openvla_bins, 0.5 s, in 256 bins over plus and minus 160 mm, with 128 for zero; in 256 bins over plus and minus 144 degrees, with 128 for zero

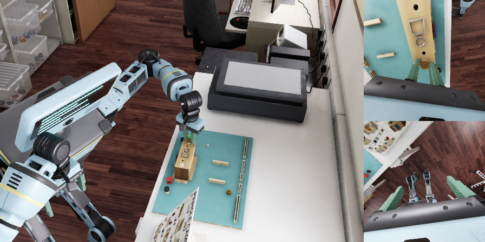R -338 228 1152, -1 76 65, -62 50 -61, 110. L 32 79 1682, -2 76 65, -82 -38 43, 25. Base. Camera 1257, 1 -76 -65

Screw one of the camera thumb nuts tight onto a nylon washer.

128 128 128 128 128 128 255 128 128 128 129 96 100 58 128 128 128
